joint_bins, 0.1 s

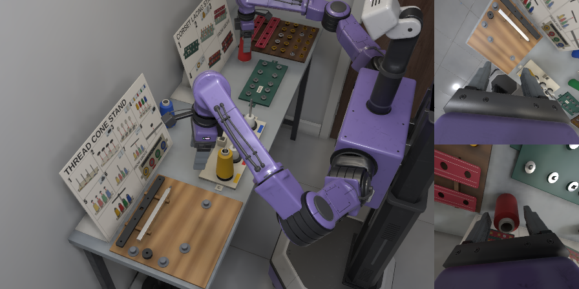R joints 108 52 72 62 -42 -112 15, 600 -434 79, 0 0 -100, -51 86 0, 71. L joints 162 59 51 96 63 138 6, 440 365 313, 15 9 -98, 50 -86 0, 64. Torso joints 585. Base. Camera 124 988 1131, 26 -61 -75, -92 -39 0

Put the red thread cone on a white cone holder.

128 128 128 128 128 128 128 114 128 128 128 128 128 128 128 175 128 128 128 128
